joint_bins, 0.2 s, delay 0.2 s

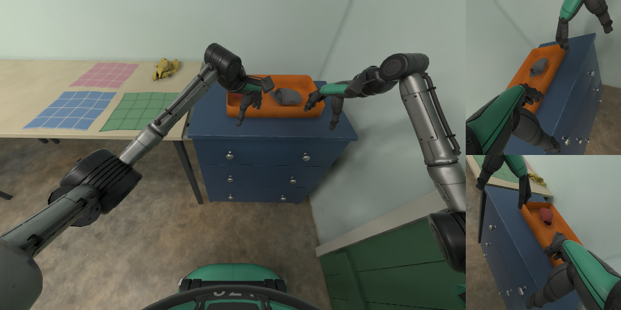R joints 39 39 -12 97 54 -83 -12, 567 -278 926, 0 0 -100, 88 48 0, 92, tips 15 -7 124, 21 100 126, 4 100 125, -13 100 122, -28 99 105. L joints 61 8 -45 82 36 -79 12, 583 -51 925, 0 0 -100, -81 59 0, 92, tips 15 6 125, 21 -100 126, 4 -100 126, -13 -101 121, -28 -99 105. Torso joints 241. Base. Head 0 45. Camera 132 0 1285, 61 0 -79, 0 -100 0

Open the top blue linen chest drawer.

127 129 129 130 128 128 129 244 128 128 128 128 128 128 128 128 128 128 128 128 128 128 128 128 128 128 130 128 127 129 243 128 128 128 128 128 128 128 128 128 128 128 128 128 128 128 128 126 128 128 128 128
